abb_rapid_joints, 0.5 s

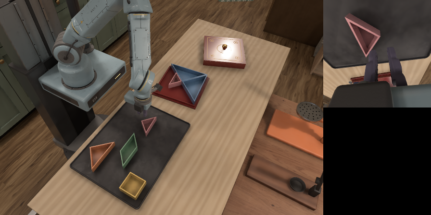R joints -31 40 -48 126 42 43 21, 460 -44 81, 0 0 -100, -100 -3 0, 17. Torso joints 532. Base. Camera 818 -542 881, -30 55 -78, 87 50 1
MoveAbsJ [-30.6,40.3,-48.3,126.1,41.5,43.0,20.7], vmax, fine, tool0;
g_MoveTo 17.0;
Set_torso [532.2];
Set_base [0.0,0.0,0.0];

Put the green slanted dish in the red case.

MoveAbsJ [-12.1,43.5,-47.0,119.5,39.0,46.1,8.8], vmax, fine, tool0;
